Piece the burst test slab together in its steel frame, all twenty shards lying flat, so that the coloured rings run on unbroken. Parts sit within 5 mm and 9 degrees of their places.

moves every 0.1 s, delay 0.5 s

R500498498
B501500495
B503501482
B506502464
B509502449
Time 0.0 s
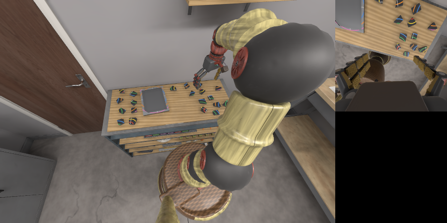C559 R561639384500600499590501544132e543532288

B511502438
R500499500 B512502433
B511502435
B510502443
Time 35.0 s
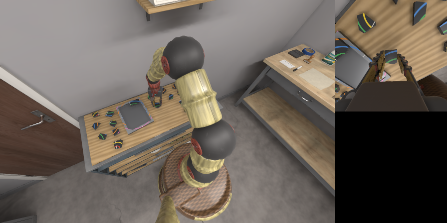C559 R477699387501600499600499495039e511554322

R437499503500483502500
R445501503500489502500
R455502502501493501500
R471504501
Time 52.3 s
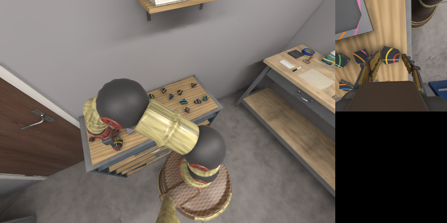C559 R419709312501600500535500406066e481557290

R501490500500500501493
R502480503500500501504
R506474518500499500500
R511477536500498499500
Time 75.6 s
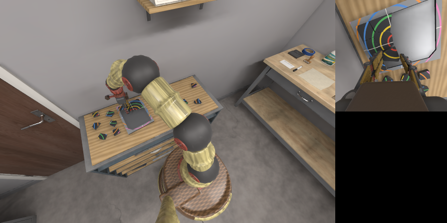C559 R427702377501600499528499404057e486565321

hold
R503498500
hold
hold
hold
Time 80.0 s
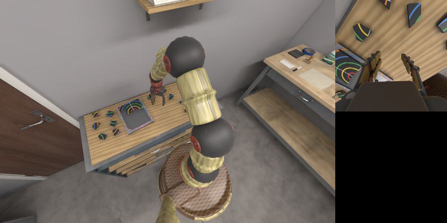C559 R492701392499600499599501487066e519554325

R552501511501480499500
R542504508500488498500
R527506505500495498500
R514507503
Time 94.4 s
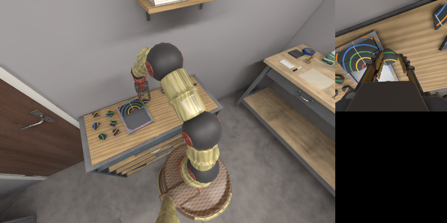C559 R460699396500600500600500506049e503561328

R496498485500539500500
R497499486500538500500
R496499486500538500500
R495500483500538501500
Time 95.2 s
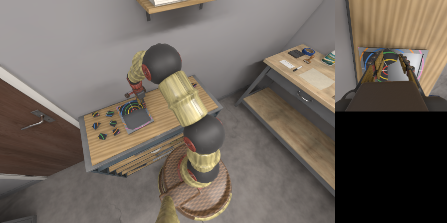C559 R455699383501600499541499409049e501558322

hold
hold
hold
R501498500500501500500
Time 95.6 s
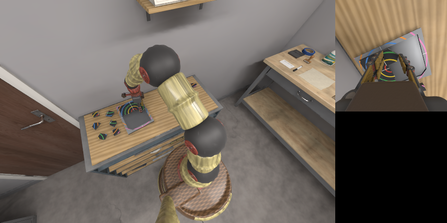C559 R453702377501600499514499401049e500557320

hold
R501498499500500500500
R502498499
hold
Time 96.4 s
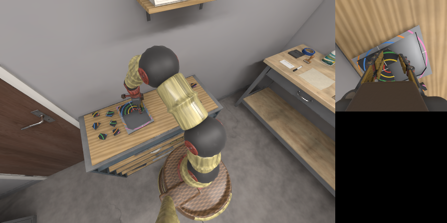C559 R453702377501600499513499401049e499557319

R501500500
R501503501
R501504501
R501505500
R501504501
R501503502
hold
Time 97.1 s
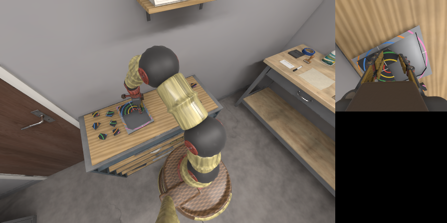C559 R453703377501600499513499401049e499558320

R501500500
hold
R501500499500500500510
R501499500500500501506
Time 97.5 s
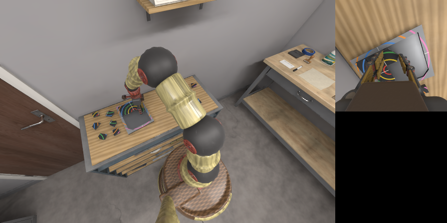C559 R453705378501600499513499401049e498559321

hold
hold
hold
hold
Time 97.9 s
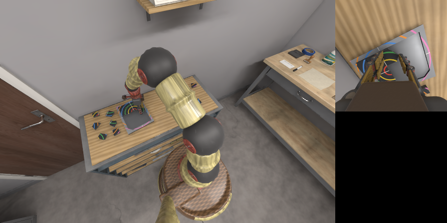C559 R453706378501600499513499401049e498560322

hold
hold
hold
hold
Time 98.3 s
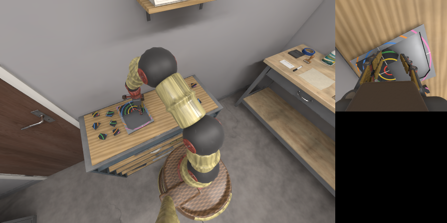C559 R452706378500600499513499401056e498560322

R503490499
R508482499500499500500
R527483501500495500500
R549492501500489500509
R562497502500479500500
R566498503500469500500
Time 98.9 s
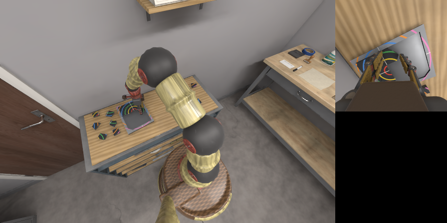C559 R453704378500600499513499401055e499559321

R566499503500464499500
R565499502501462499500
R565499502501461499500
R566499501500461499500
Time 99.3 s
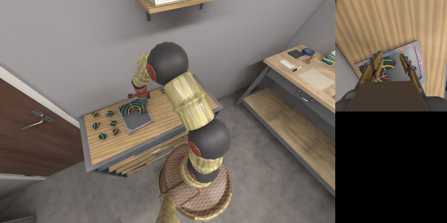C559 R473701379499600499535499406055e508554319

R566499502500461499500
R566499503501462499500
R566499503501463498500
R564500502500466498500
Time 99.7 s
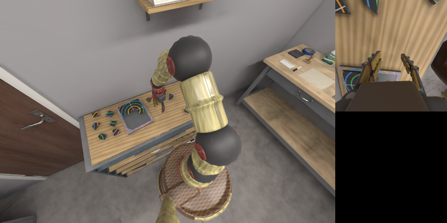C559 R496701379499600500575500433064e521550317

R557502502500475498500
R547504501500485499500
R531506501500493499500
R517507500
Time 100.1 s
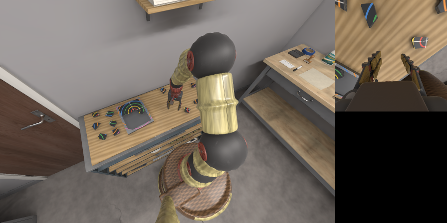C559 R526701381499600500599501489064e533548317

R506505499
R501501499
R499498499501500499500
hold
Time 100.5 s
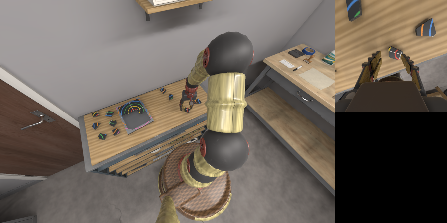C559 R543703381498600499600502509064e541549319

hold
hold
hold
R499499499
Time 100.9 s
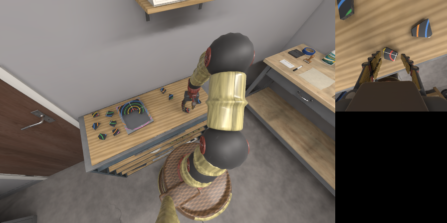C559 R544704381499600500600501509064e542550320

hold
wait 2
R500503499500501500500
R499508499
R499509499
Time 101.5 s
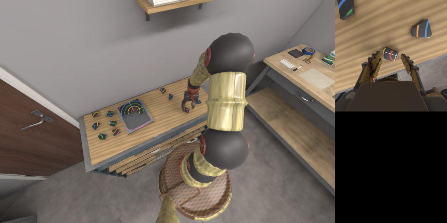C559 R543704381500600500600500509064e542550320

R500506500500500499483
R500503499
R500501498
hold
R500499498
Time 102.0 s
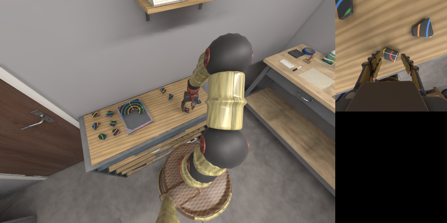C559 R543707381500600500600500508064e542552322

hold
hold
R500499499500500500493
R500499499500500501504
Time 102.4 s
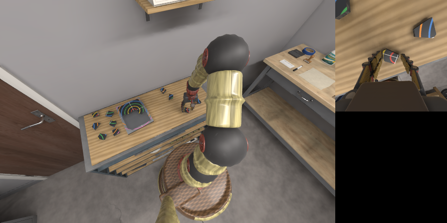C559 R543709381500600499600500508057e542552323

hold
R500499499500500500500
hold
hold
hold
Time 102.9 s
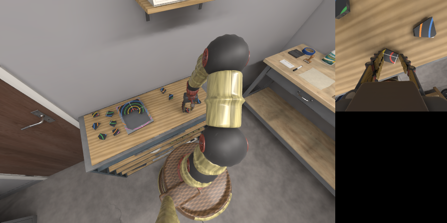C559 R543709381500600499600500508052e542552323

hold
R500489498
R496480498
R480475497500495500500
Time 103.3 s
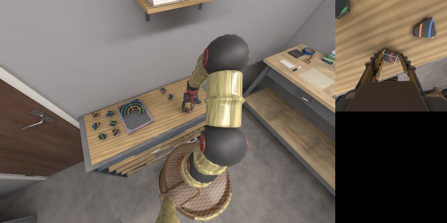C559 R543709382500600499600500508052e542552323

R461477496500488500500
R449485495500477500500
R446493495500468501500
R449498494499463501500
R452499495499462501500
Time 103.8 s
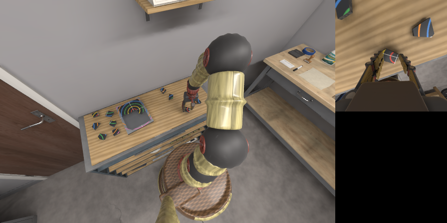C559 R542704381500600499600500508052e540549318

R454499495500462501500
R454499495500462502500
R453498495500461502500
R453498496500461501500
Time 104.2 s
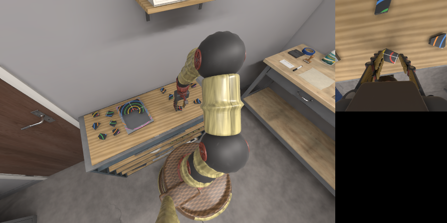C559 R519699379501600499587499550052e531547316

R454499495500462501500
R454499495500462501500
R455499495500462501500
R454499496500462501500
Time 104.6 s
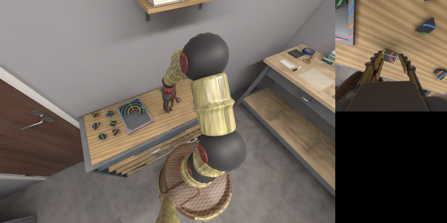C559 R502699378501600499554500584052e523548315

R455499496499462501500
R454498496499462501500
R452498496500463501500
R449499495500465501500
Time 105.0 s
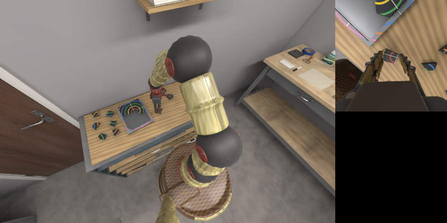C559 R480699376501600499494501600052e514550316

R452500495500474501500
R458502495500484501500
R472504497500493502500
R485505498
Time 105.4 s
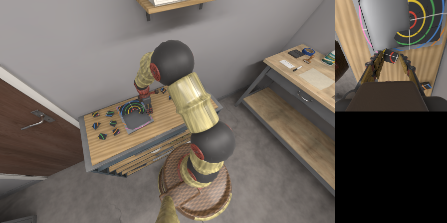C559 R463699374501600499448502585052e504554317

R496502500
R501500499
hold
hold
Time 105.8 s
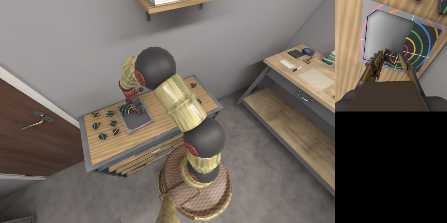C559 R443701373502600499422502562052e495558318

hold
hold
R502498500
hold
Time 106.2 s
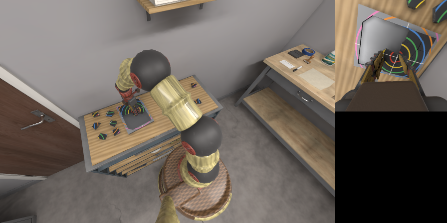C559 R441702372500600499422501563052e494559318

R502498500
R502498500
hold
hold
hold
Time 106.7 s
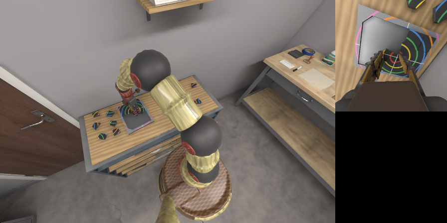C559 R441702373500600499422501563052e494559318

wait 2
R502500500500499500500
R502502500501499500500
R502503500
R502504500
R502504501
R501503503
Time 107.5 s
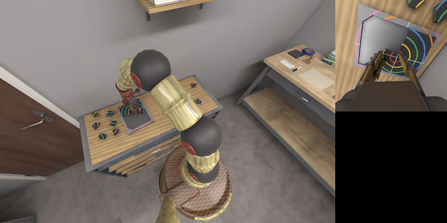C559 R442702373500600499422501562052e494559318

R501501502
R501501500
hold
R502499500500500500510
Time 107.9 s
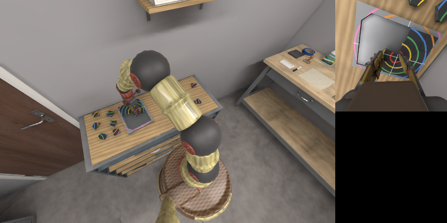C559 R442704373501600500422501562052e493560319

R502499500500500500506
hold
hold
hold
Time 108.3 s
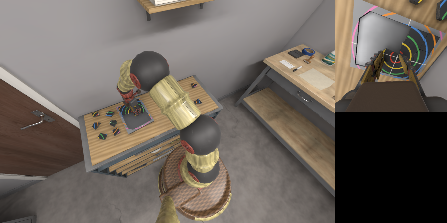C559 R442706374501600500422501562052e493561319

hold
hold
hold
R499490499
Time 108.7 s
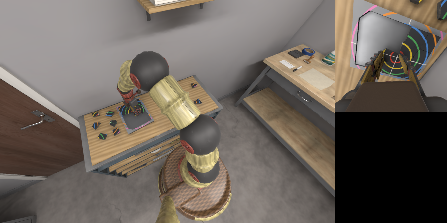C559 R442706374501600500422501562054e493561320

R493483499
R473484499500502500500
R453492498500505500490
R440498497500509500500
R436499497500513501500
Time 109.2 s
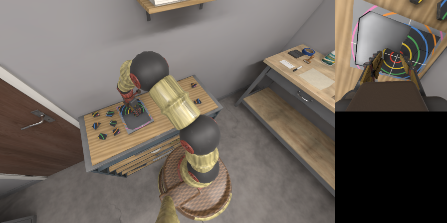C559 R442706374501600500422501562058e493561319

R436498497500515501500
R437497496500516501500
R437497496500516502500
R436497497500516502500
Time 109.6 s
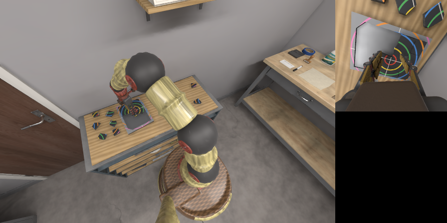C559 R424701374501600500426501568058e484565319

R436498497500515501500
R438499497500514501500
R445502497501511502500
R456503498501507502500
